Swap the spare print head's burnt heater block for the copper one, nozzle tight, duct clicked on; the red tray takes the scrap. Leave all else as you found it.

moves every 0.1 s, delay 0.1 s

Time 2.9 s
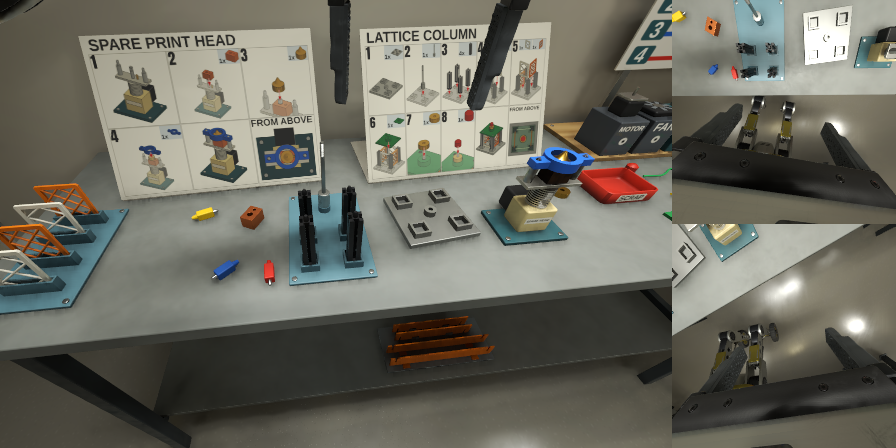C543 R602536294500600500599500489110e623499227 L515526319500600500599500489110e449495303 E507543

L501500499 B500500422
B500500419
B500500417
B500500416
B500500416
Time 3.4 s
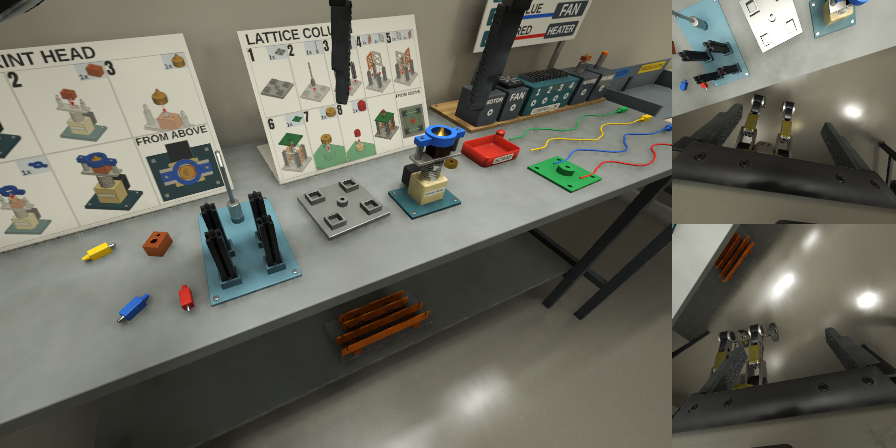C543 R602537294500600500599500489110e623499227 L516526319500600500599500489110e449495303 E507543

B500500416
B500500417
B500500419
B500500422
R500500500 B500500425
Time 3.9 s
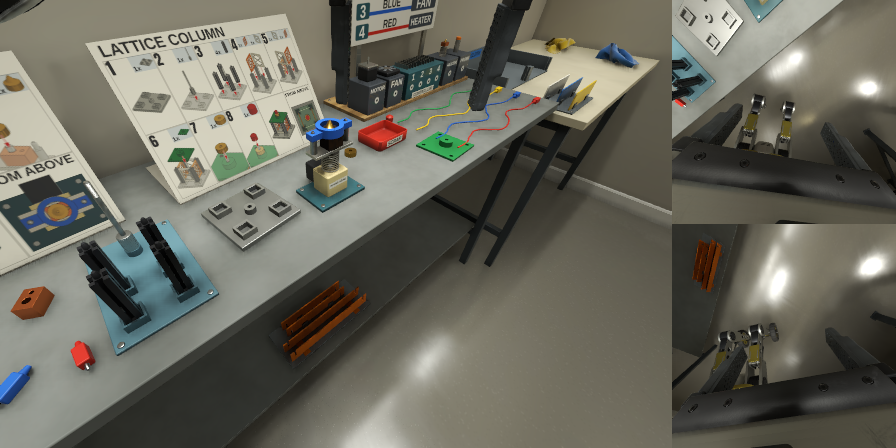C543 R602537294500600500599500489110e623499227 L516526319500600500599500489110e449495303 E507543

B500500429
B500500434
B500500440
L499500501 B500500447
B500500453
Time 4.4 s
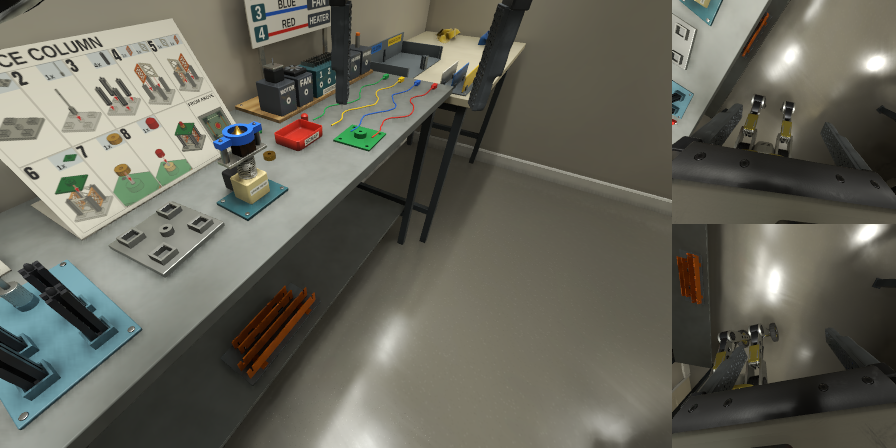C543 R602537294500600500599500489110e623499227 L516526319500600500599500489110e449495303 E507543

R499500501 B500500460
B500500467
B500500475
L499500500 B500500483
R499500501 B500500492
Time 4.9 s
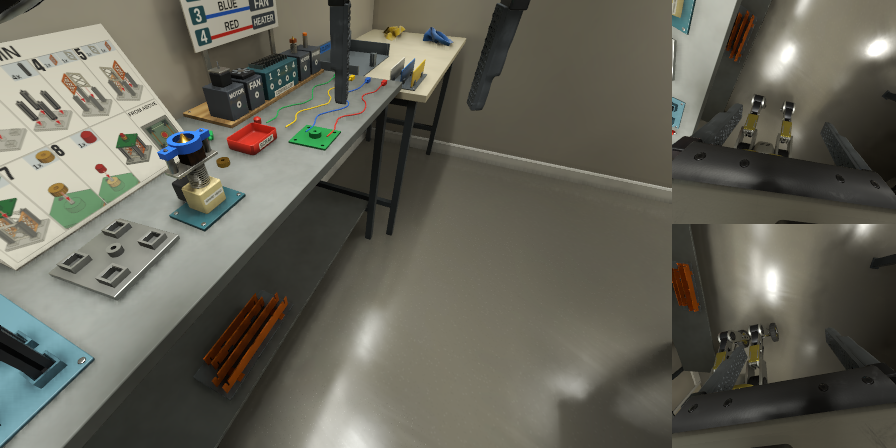C543 R602537294500600500599500489110e623499227 L515526319500600500599500489110e449495304 E507543

L499500500 B503500498
B512500501
B525500501
R501501502 B538500500
B548500500
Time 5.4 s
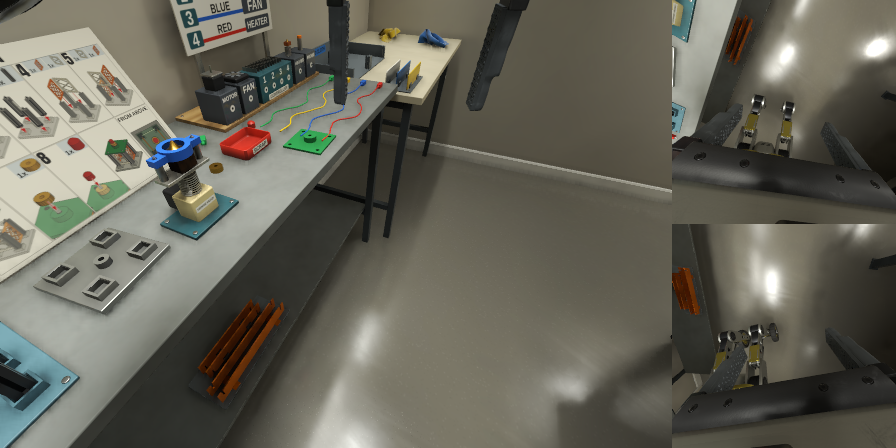C542 R602537294500600500599500489110e623499225 L515526319500600500599500489110e448495301 E507543

B556500501
B561500501
B564500501
B565500501
B564500501
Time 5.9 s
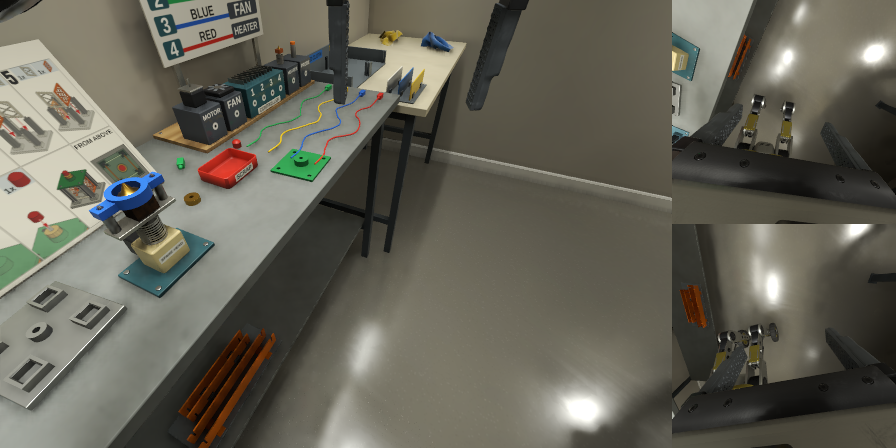C543 R602537294500600500599500489110e623499227 L515526319500600500599500489110e449495304 E507543

B559500501
B552500501
B543500501
B532500501
B520500500
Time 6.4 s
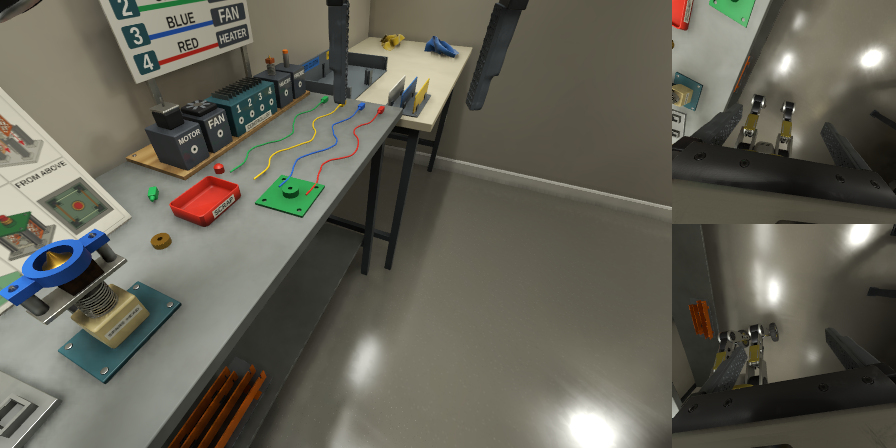C543 R602537294500600500599500489110e623499227 L515526319500600500599500489110e449495303 E507543

B508500501
B501500504
B499500512
B500500521
B501500530
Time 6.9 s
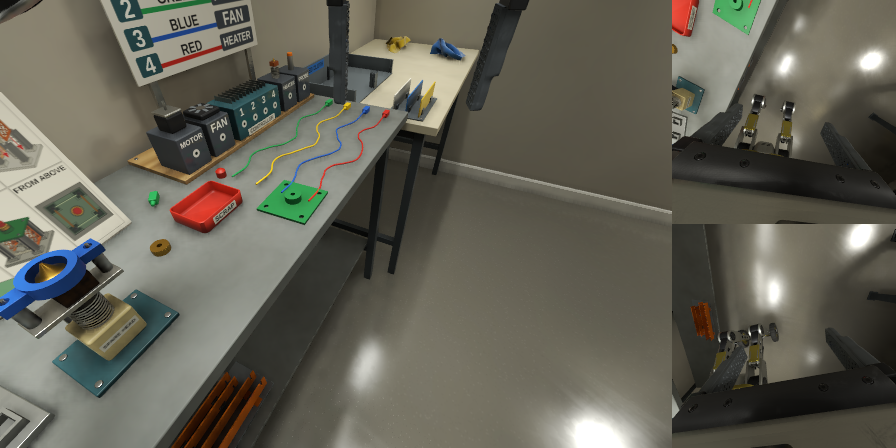C543 R602537294500600500599500489110e623499228 L515526319500600500599500489110e449495304 E507543

R499500501 L499500501 B501500539
B500500547
L499500500 B500500554
B500500560
R500500501 B500500566
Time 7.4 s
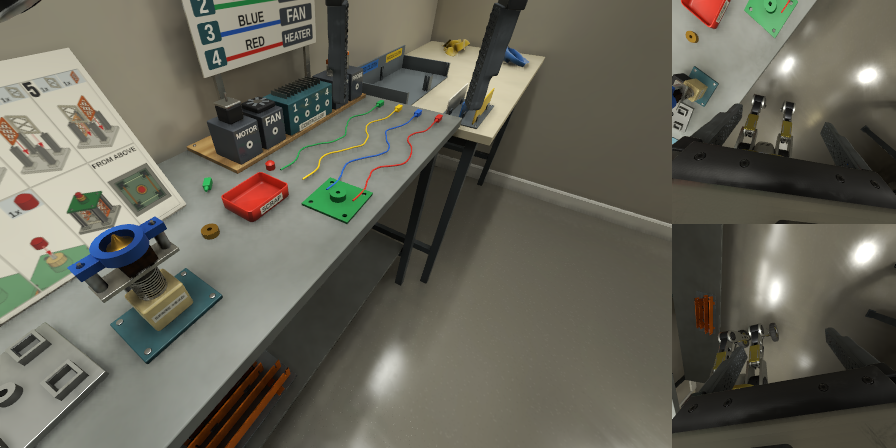C543 R602537295500600500599500489110e623498225 L515526319500600500599500489110e451495305 E507543

L499500500 B500500571
B500500575
B500500579
B500500581
B500500583
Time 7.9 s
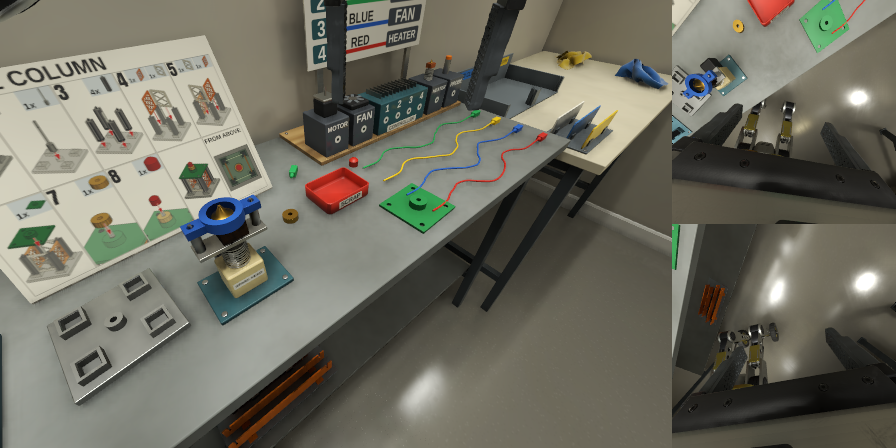C543 R602537295500600500599500489110e623498228 L515526319500600500599500489110e448495304 E507543

B500500583
R499500500 B500500583
B500500582
B500500579
B500500576
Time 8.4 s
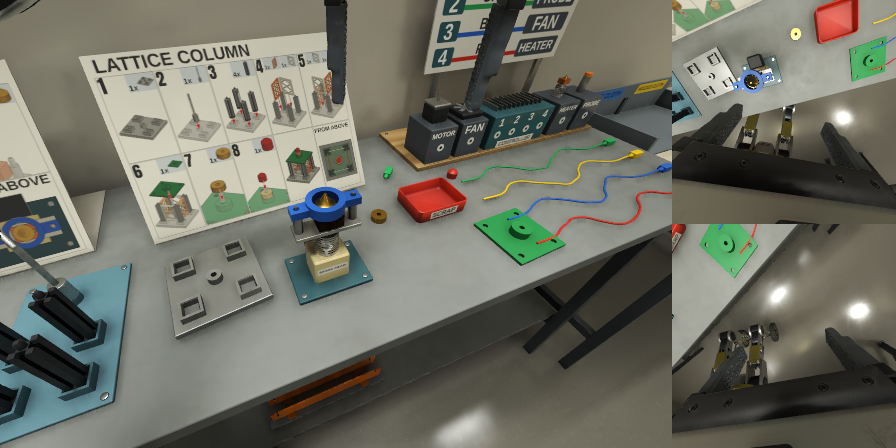C543 R602537295500600500599500489110e623498228 L515526319500600500599500489110e448495303 E507543

B500500571
B500500566
B500500560
R501500500 B500500554
B500500547
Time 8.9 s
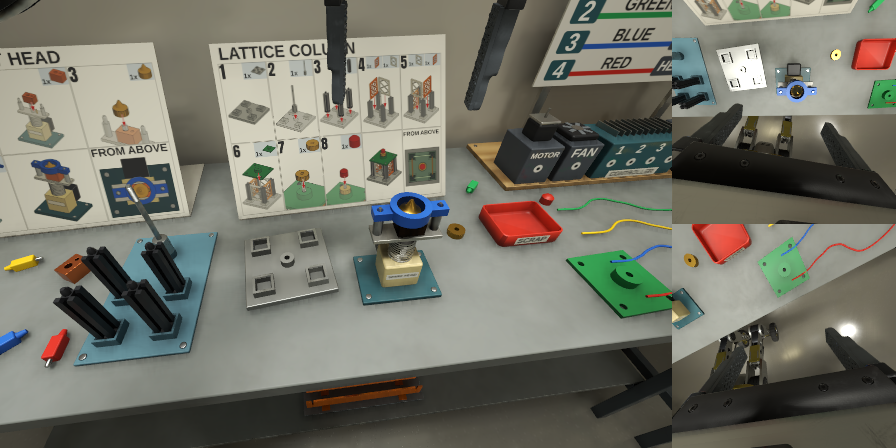C543 R602537295500600500599500489110e623498228 L515526319500600500599500489110e448495304 E507543

R501500499 L501500500 B500500539
B500500530
B500500522
B500500513
R501500499 L501500500
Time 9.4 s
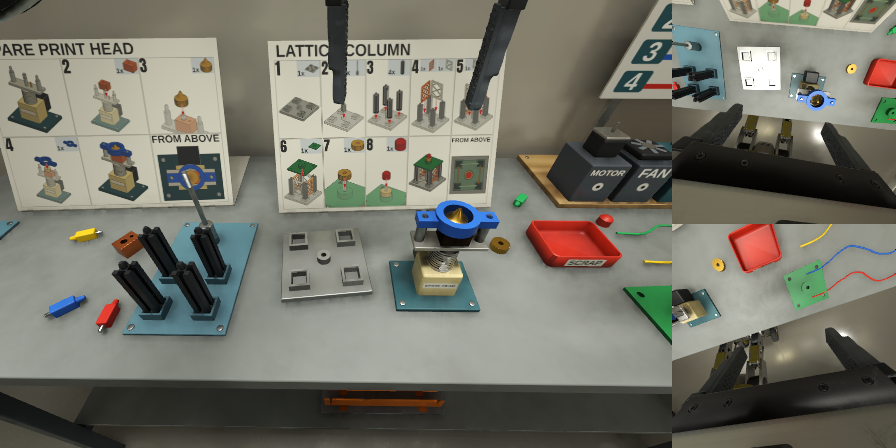C543 R602537295500600500599500489110e623498228 L515526319500600500599500489110e449495304 E507543

hold
hold
hold
hold
hold
R501500500500502500500
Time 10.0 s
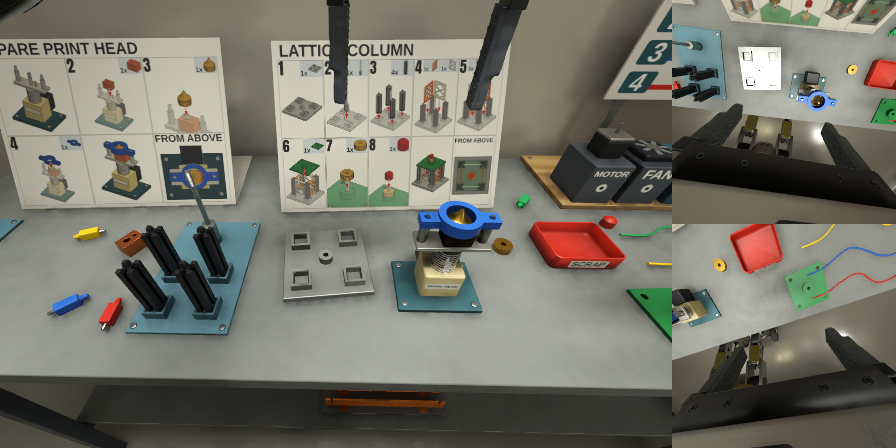C543 R602537294500600500599500489110e623499227 L515526319500600500599500489110e449495304 E507543

R501499500501504501500
R502498500502506501500
R503498499502509502500
R504497499503512502500
R505496499503514503500e501503492
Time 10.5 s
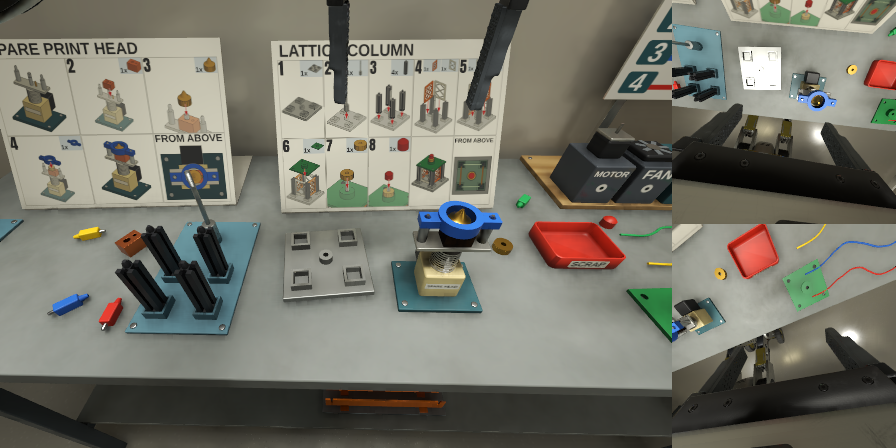C543 R604536294498600503597503476110e624501226 L515526319500600500599500489110e449495303 E507543

R505496499503516503500e501502491
R505496499504518504500e502505491
R505496499504520505500e503509491
R506495499504522506500e503510491
R506495500504524507500e503510491
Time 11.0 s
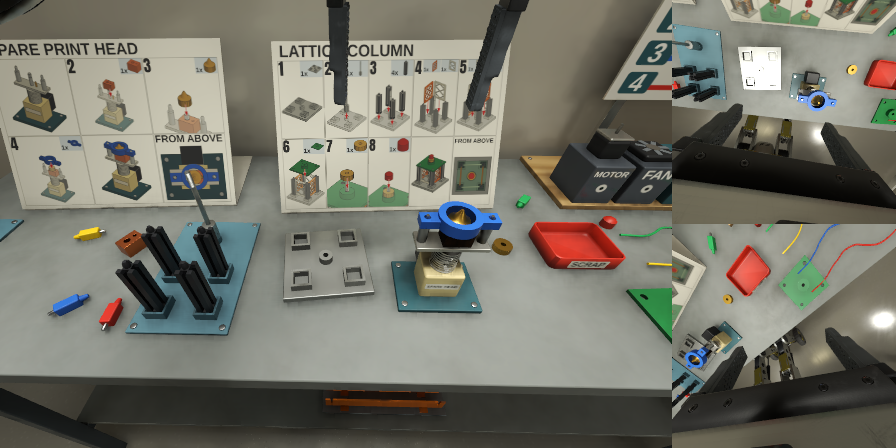C543 R607533294491599513579515441110e625504221 L515526319500600500599500489110e449495304 E507543

R506495501504525509500e503511491
R505495501504526510500e503513491
R504495501504528511500e503514492
R503495502503529513500e503514492
R503494503502529514500e504516496
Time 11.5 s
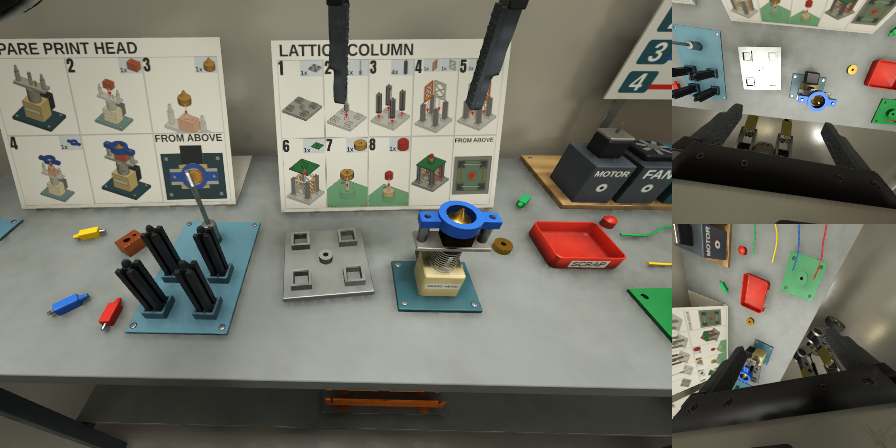C543 R609530294482595526541531414110e627511216 L515526319500600500599500489110e449495304 E507543

R502494505502529515500e504517498
R501494506501529517500
R499493507500529519500
R497492508499529520500e503516502
R496491509498528520500e504519507
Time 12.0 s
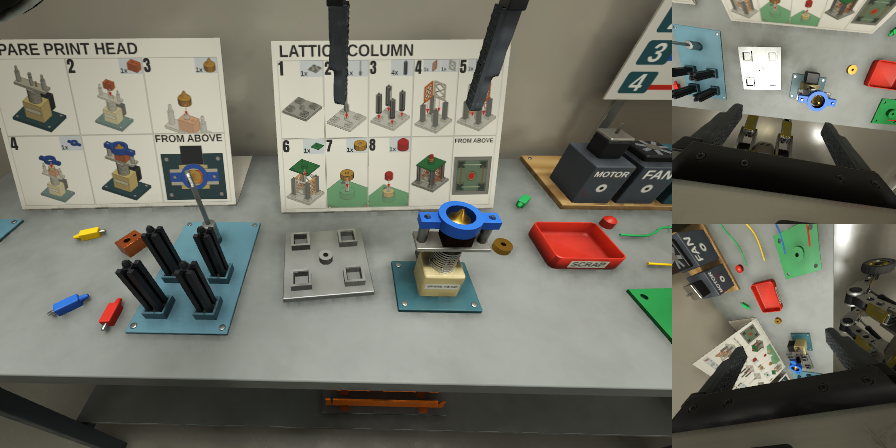C543 R609526298469586541474534409110e629519216 L515526319500600500599500489110e449495304 E507543

R495490510497528521500e504518509
R493491511495527522500e503515510
R491492511493526522500e502512512
R489495511490525522500e502511513
R488497510488524521500e501509514
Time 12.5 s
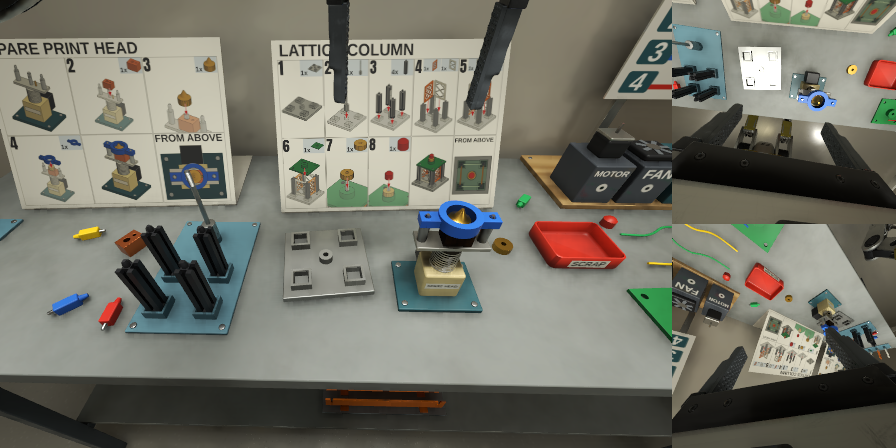C543 R605523303459578548430506429110e630527222 L515526319500600500599500489110e449495304 E507543

R488501509485523520500e501505515 Le499499500
R487505508482523518500e500502516 Le500500499
R487508507479524516500e499500517
R487510506477523513500e499497517 Le500499499
R488511505476523511500e498495516
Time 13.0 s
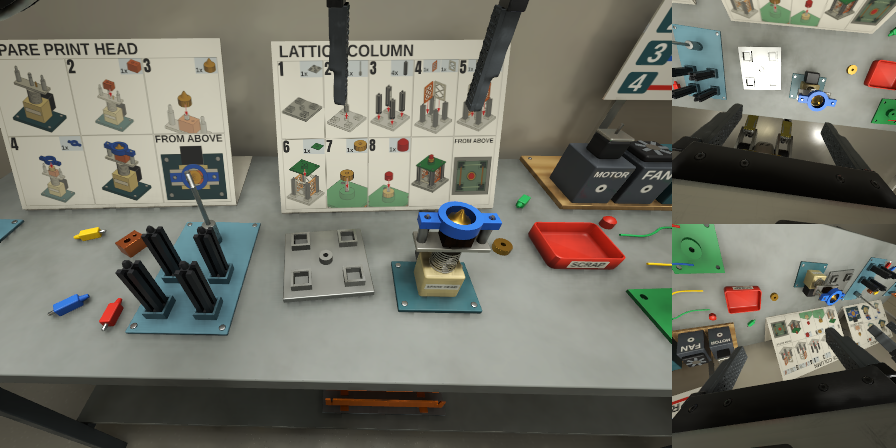C543 R598526307454580539412464470110e630529231 L515526319500600500599500489110e449495303 E507543

R489510503477524508500e498494516
R489510502477525506500e498491514 Le500499499
R491509501478525504500e498490511
R493507500479525502500e497488511 Le501503501
R495506500481526500500e497486510
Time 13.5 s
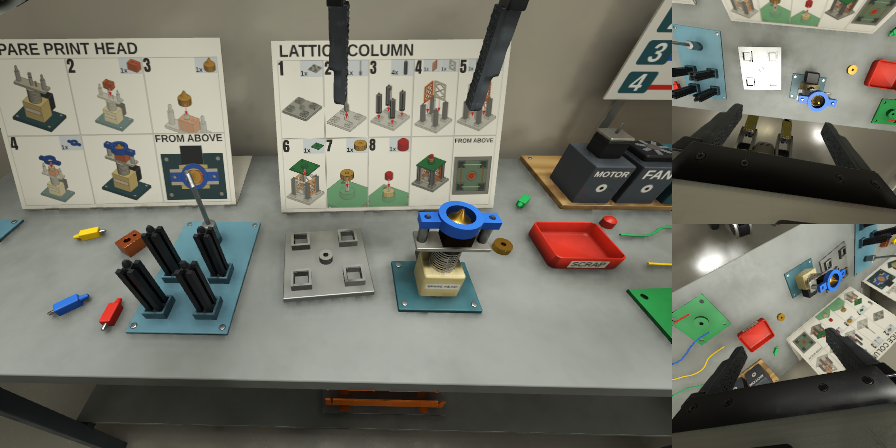C543 R593531308461589524415455528110e629524238 L515526319500600500599500489110e449494303 E507543

R497504499482526498500e497486508
R499503498484526497500e497486507
R500503497485526497500e497487505
R502502497487526496500e496484505
R504500497488525495500
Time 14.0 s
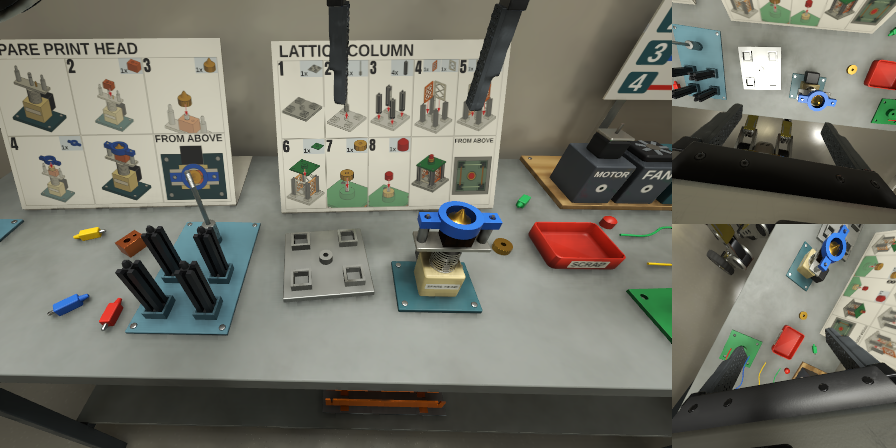C543 R592532307475596513439474575110e627516241 L515526319500600500599500489110e449495303 E507543

R505499496490525494500e496484501
R505499495491524494500e496484499
R506498495493522495500e497487498
R507498495494521495500e497489499
R507498495495520495500e497489498
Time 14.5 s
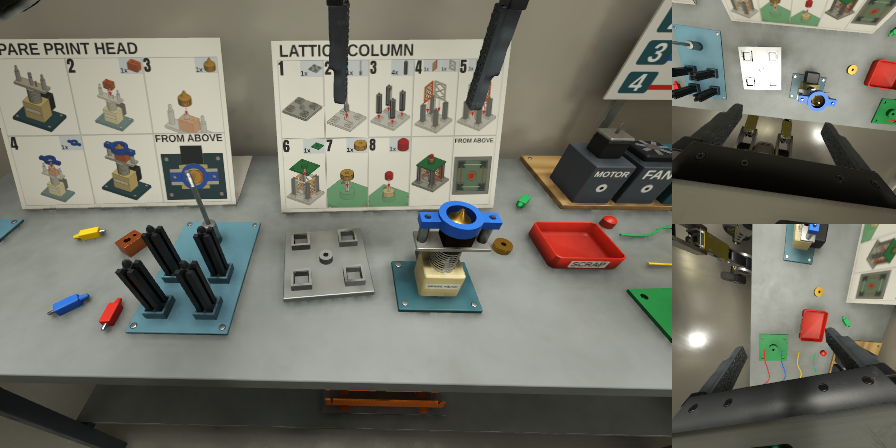C543 R596531304490599505479493598110e625509241 L515526319500600500599500489110e449495303 E507543

R506498495495518495500e497490498
R506498495496515495500e497491498
R506498496497513496500e498493497
R505498497498512497500e498494498
R504498497499510497500e499496498
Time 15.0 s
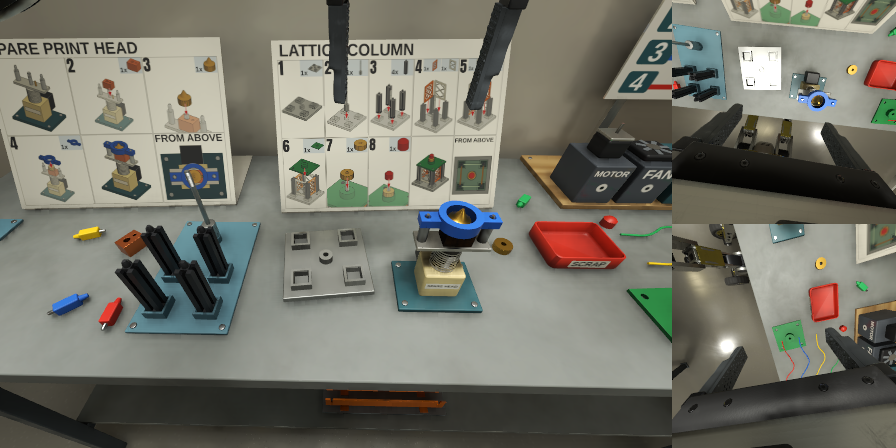C543 R599530302498600501503499600110e624504240 L515526319500600500599500489110e449495303 E507543

R503498498499507498500e499496499
R502499498499504499500
hold
hold
hold
L505505499e503498498
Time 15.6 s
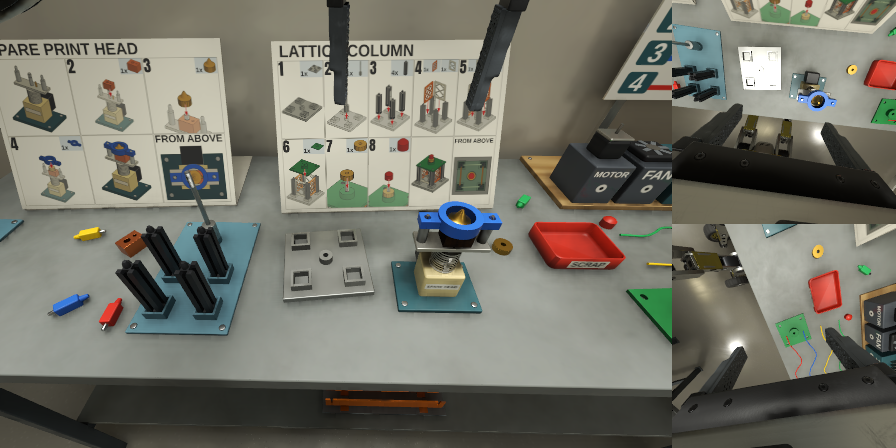C543 R600530302500600500511500599110e624503240 L515526319500600500599500489110e449495303 E507543

L512511498500499500500e507496497
L522520497500497500500e515501499
L529528496500496500500e522508501
L532534496500495500500e526513502
L532534496500495500500e527515502
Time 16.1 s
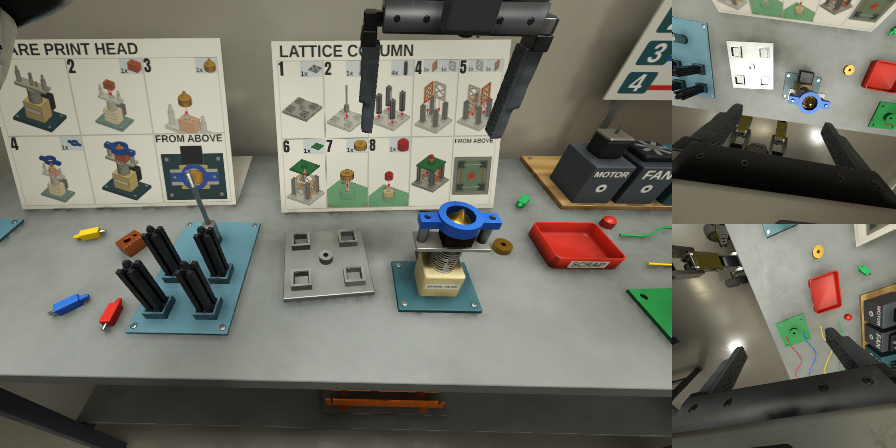C543 R600530302500600500511500599110e624503240 L527538318499600500600501495110e458497303 E507543

L526530496500496499500e522513502
L519524498500497499500e515511501
L512517499e509507500
L507512499
L503506500
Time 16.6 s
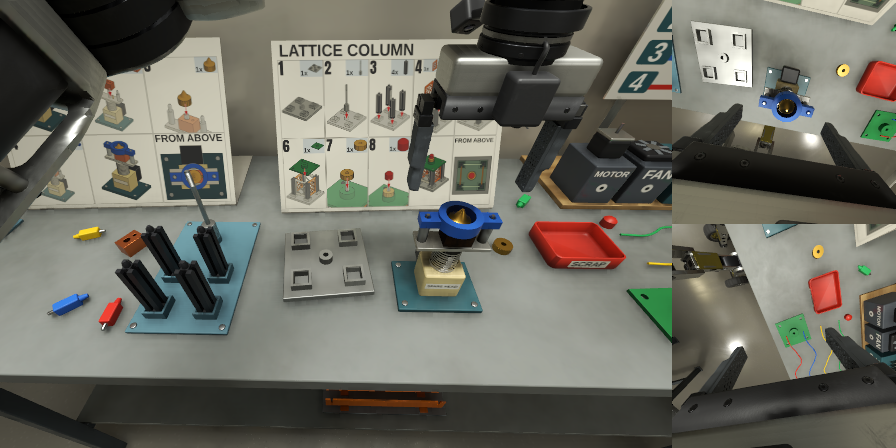C543 R600530302500600500510500599110e624503240 L536549317500600500600500499110e466502304 E507543

hold
L500500500
hold
L500501500
L500507500
L500513500
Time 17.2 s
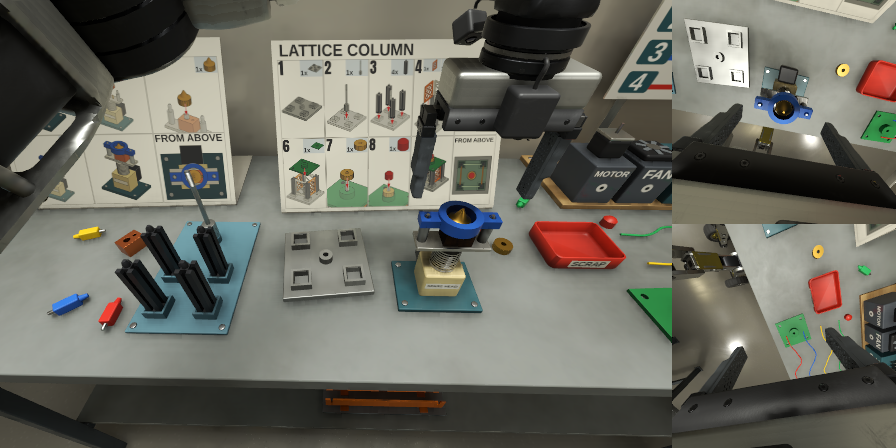C543 R599530302500600500510500599110e624503240 L537551317500600500600500499110e466503304 E507543

L500519500
L499522499
L499519500
L500513500
L500506500
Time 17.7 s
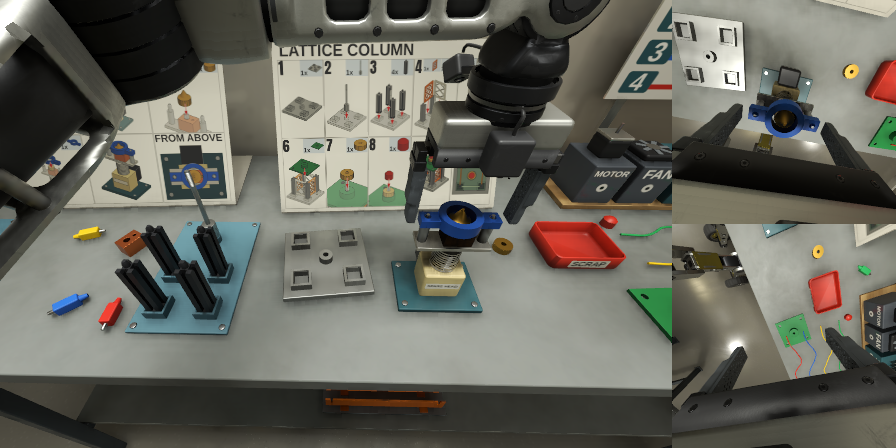C543 R599530302500600500510500599110e624503240 L536560317500600500600500499110e465507306 E507543

hold
hold
L500500500500500500460
L500500500500500500460
L500500500500500500460
L500500500500500500490
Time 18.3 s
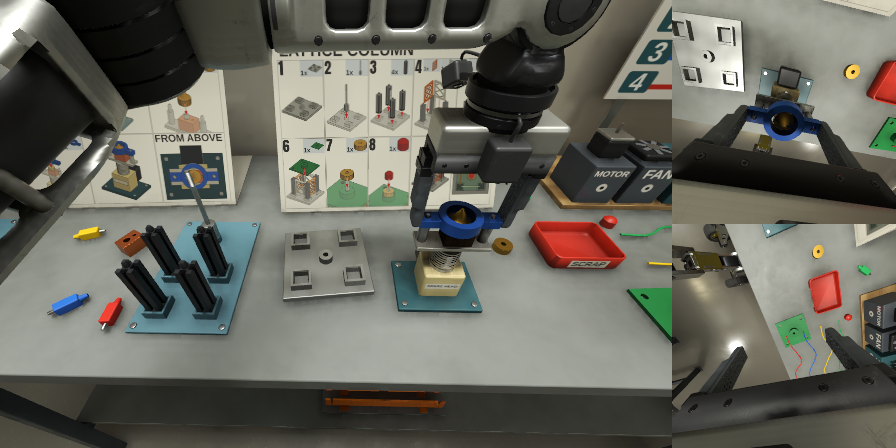C543 R599530302500600500510500599110e624503240 L537561317500600500600500499095e465507306 E507543

L500500500500500500490
L500497500500500500490
L500493500
L500489500
L500490500
L500487500
L500485500
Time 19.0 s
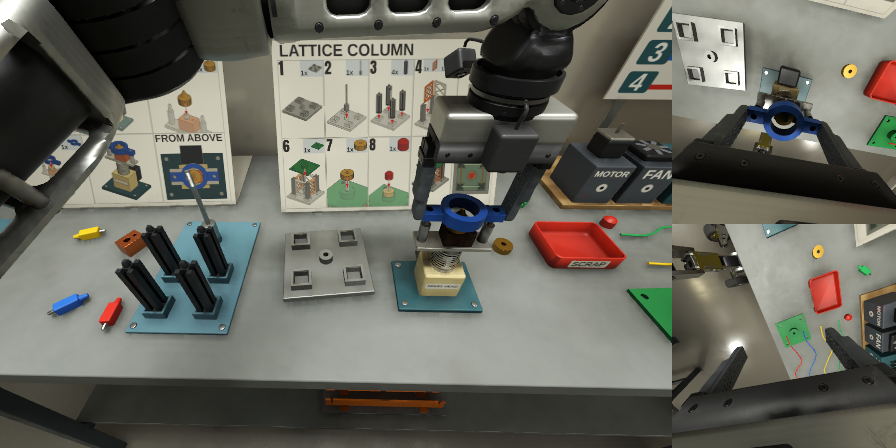C543 R599530302500600500510500599110e624503240 L536557317500600500600500499095e465506305 E507543

L500490500
hold
hold
L494494496
L485488491e485488500
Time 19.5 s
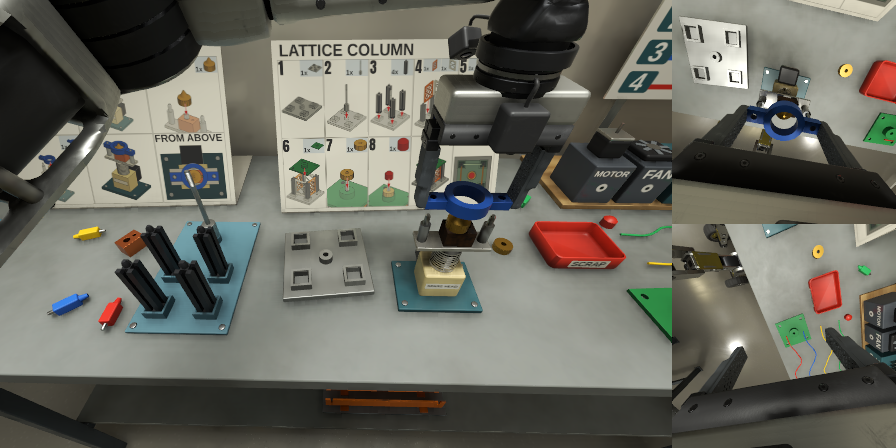C543 R599530302500600500510500599110e624503240 L536553316500600500600500499095e464504305 E507543

L470487483
L457492475
L449500471
L449511470
L457528474
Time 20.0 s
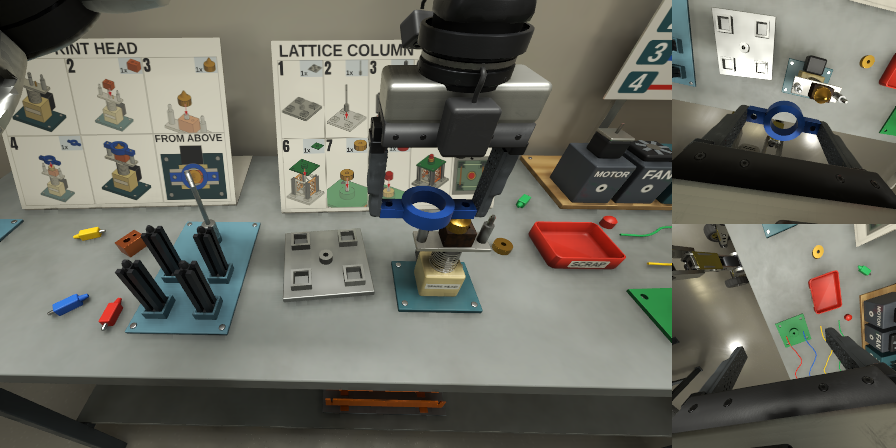C543 R600530302500600500510500599110e624503240 L517550305501600501600499499095e442500306 E507543

L467543480e471515503
L479554488e484519505
L489559494
L496560497
L499557499
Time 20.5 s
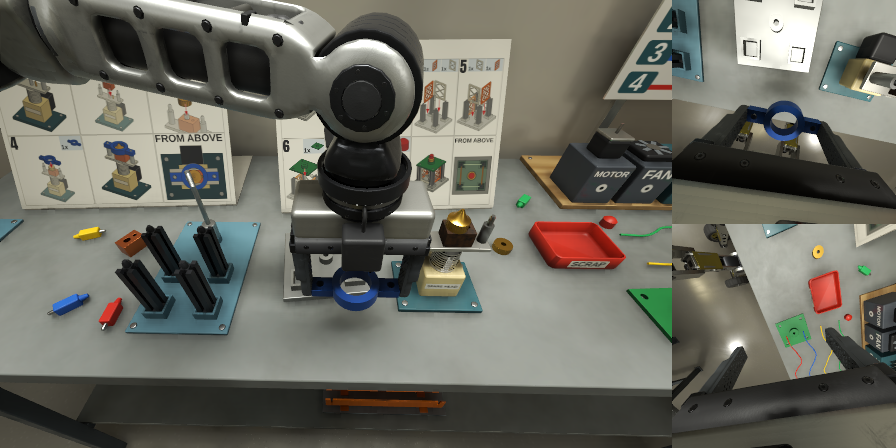C543 R599530302500600500510500599110e624503240 L504576297500600500600500499095e434512309 E507543

L500544500
L500530500
L500519500
L500512500
hold
